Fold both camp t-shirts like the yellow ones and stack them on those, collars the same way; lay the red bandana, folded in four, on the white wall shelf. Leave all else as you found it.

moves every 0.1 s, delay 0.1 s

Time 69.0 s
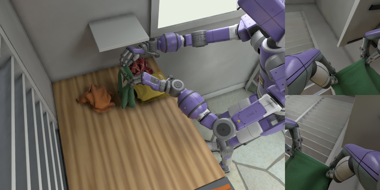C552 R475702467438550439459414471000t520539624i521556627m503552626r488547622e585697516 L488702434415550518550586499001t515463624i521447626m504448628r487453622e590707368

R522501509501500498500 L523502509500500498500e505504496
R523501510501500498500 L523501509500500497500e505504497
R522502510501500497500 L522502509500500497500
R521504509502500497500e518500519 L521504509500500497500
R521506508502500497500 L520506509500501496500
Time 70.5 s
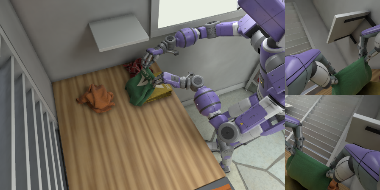C552 R504718479447564445446424463000t520538624i521556627m503552626r488547622e610698540 L517717447426564518565576498001t515463624i521447626m504448628r487453622e600717369

hold
hold
hold
hold
R503501502501500499500 L503502502
R506503504 L507504504500500499500
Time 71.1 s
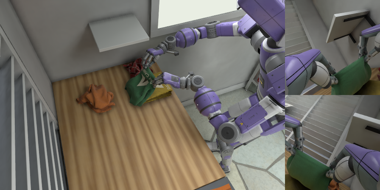C552 R504718479447565445446424463000t520538624i521556627m503552626r488547622e611698541 L517718447426565518566575498001t515463624i521447626m504448628r487453622e600717369

R510506506501500498500 L511506506500500498500
R513508507501500497500 L513507507500500497500
R515509508501500497500 L514509508500500497500
R514510508501500498500 L515510508500500497500
R514511507502499498500 L514510507500500497500
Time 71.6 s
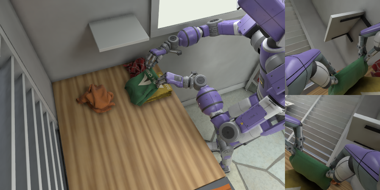C552 R511722483450568447443428462000t520538624i521556627m503552626r488547622e616696545 L523722451429568518569572498001t515463624i521447626m504448628r487453622e603720372

R514511506502499497500 L514511506500500497500
R513511506502500497500 L513511506500500497500e504504503
R513512506502500497500 L513512506500500496500e503503503
R513513506502500497500 L513513506500500496500
R512512505502500497500 L513513505500500496500
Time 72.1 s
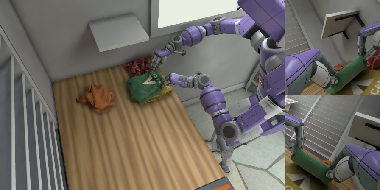C552 R518728486453572449440432459000t520538624i521556627m503552626r488547622e622695548 L531728454433572518573568498001t515464624i521447626m504448628r487453622e607723374

R512512505502500497500 L512513505499500496500
R512513506502500497500 L512513505499500496500
R513513505502500497500 L512513504500500497500
R512512504502500497500 L513512504500500497500
R510510503 L511510503
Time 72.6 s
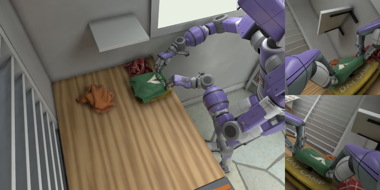C552 R525735488457576452436436457000t520538624i521556627m503551626r488547622e625694550 L537735456438576517577564498001t515464624i521447626m504448628r487453622e610725376

R508507502 L507507502500500498500
R504504501500500499500 L504505501
R501502500 L502503500
hold
hold
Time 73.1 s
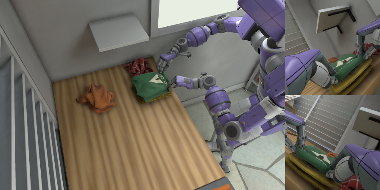C552 R528738489458578453435438456001t520538624i521556627m503551626r488547622e627694550 L540737457439578517579562498001t515464625i521447626m503448628r487453622e612726376

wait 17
R500499500t502541477i497470485m502486492r500501500 L501502500500500500500t506458477i497528486m502517490r500499500
R500498501t499524489i499484492m501497496r499508500 L501501500t503474489i498513494m501506494r500492500
R501498501500499501500t496501498i500502498m500509499r500513501 L501500500500500501500t501498498i500494499m501490499r500483501
R501498500t495490500i499512500m500513500r500514500 L501499500t500508500i500487500m501486500r500485500
R501498500499500501500t494488500i498509498m501512500r501508499 L501498500t500511500i501488498m500489498r501489499
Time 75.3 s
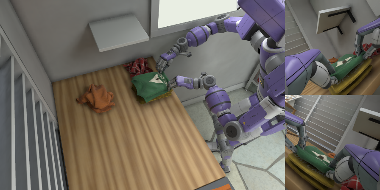C552 R528737490458577452436438455006t519538624i522559626m504558625r487557622e628694550 L541737457438577517578563498006t515463624i521442626m504441626r487441622e612726377

R500497501t496488500i498507498r500507499 L501497500500500501500t499511500i500491498m500493498e497498498
R501498500499500501500t499496500i500501499m500502500 L500497500t500504500i500498499m500499499
R501497500 L501497500500500501500i500501500
R505498501t501502501 L505498502t501493499i500500501m500501500r500502500
R508499504i500499500m500499500 L509499503t501485497i500504499m500502499
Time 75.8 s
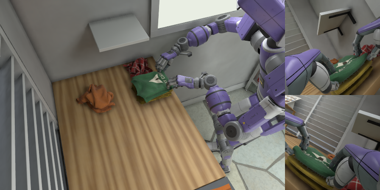C552 R529736490457576451437436456025t514527624i521567625m504567625r487566621e629694550 L541736457437576517577564498025t515473624i521433625m504433625r488434621e612726376

R514498506 L514498506t500500501i500499500m500501500r500501500
R518496507 L518496507t500497499i500504499m500502499r500503500
R519494507501500499500 L518494507500500499500t501492497i500507498m500504499r500504500
R517491505501500498500 L518491506500500497500t500505501i500500501m500499501r500498500
R511486500502500497500 L512486501500500496500e498499503
